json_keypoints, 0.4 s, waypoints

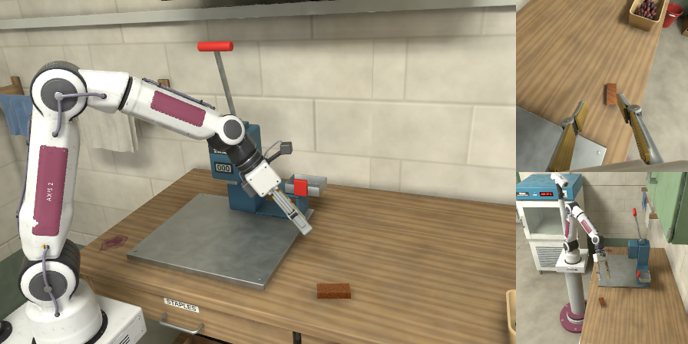R 360 -453 164, 18 -54 -82, -83 -53 16, 58. Camera -494 -783 699, 82 41 -40, 42 -91 -8
{"arm": {"points": [338.5, -388.7, 263.1, 392.8, -432.2, 157.8, 327.9, -474.0, 170.8]}}

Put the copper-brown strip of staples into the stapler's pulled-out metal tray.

{"arm": {"points": [342.2, -471.2, 152.4, 384.9, -503.8, 38.2, 311.9, -529.9, 44.9]}}
